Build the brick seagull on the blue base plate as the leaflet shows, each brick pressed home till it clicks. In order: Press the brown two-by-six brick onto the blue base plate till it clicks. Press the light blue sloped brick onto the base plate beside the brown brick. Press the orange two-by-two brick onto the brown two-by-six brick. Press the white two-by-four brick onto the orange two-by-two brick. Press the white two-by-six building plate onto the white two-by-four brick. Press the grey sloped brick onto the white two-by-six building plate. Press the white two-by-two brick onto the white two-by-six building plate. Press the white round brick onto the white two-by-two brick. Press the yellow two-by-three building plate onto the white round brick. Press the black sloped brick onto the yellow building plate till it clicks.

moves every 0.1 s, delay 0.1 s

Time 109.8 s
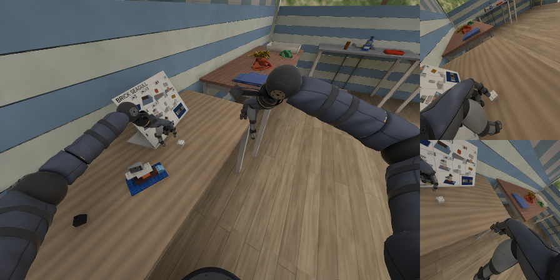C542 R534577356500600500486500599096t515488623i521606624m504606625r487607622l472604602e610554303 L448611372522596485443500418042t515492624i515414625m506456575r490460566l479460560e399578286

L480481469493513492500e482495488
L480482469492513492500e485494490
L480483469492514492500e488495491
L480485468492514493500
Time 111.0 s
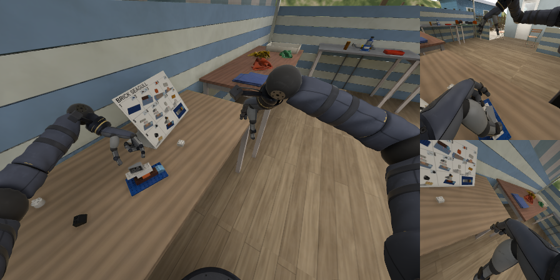C542 R534577356500600500486500599096t515488623i521606624m504606625r487607622l472604602e610554303 L427603335527578443409500458043t515493624i515414625m506456575r490460566l478460560e389577277

L500503499
hold
hold
L500501500t500499500i500501500
L501506500500502500500t500496500i500504500
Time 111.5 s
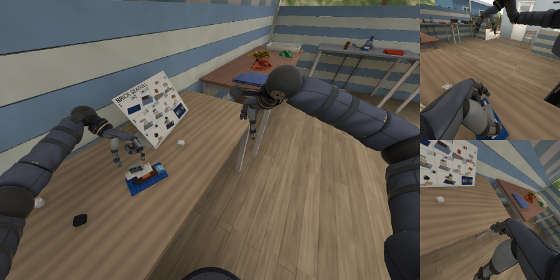C542 R534577356500600500486500599096t515488623i521606624m504606625r487607622l472604602e610554303 L427603335526577441409500460043t515493624i515414625m506456575r490460566l478460560e389577278

L501512500500504500500t500492500i501508500m500500498r500500498l501500498
L501515500t500499500i501500500m500500499r499500500l500501500
L502516500i500497500m500500501r500500501
L501515499m500500501r500500501l500500501
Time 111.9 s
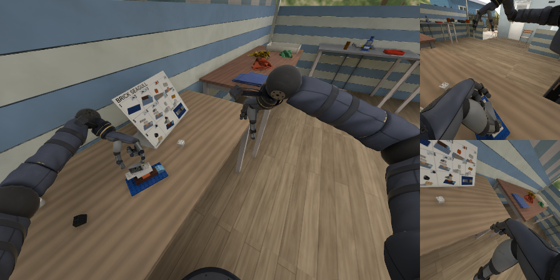C542 R534577356500600500486500599096t515488623i521606624m504606625r487607622l472604602e610554303 L427609335524577440407500463037t515489624i515418625m506456573r490460566l479461559e391579279

L500512499t500497500i500505500
L500508500t500495500i500505500
L500505500t500495500i500505500
Lt500496500i500505500
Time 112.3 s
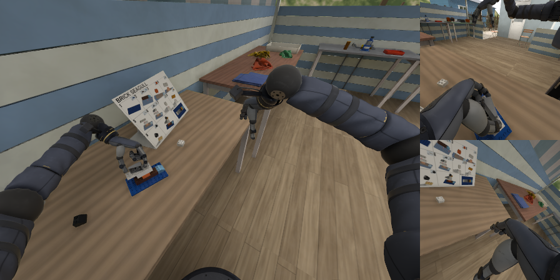C542 R534577356500600500486500599096t515488623i521606624m504606625r487607622l472604602e610554303 L427613335524577440407500463034t515487624i515420625m506456574r490460566l479461560e392581279

L500501500t500497500i500505500
Lt500497500i500505500
Lt500501500i500501500
Lt500496500i500504500m500500499r500500499l500500499
Lt501491499i501509499m500500497r500500497l500500497
Lt501488498i501511498l501500497
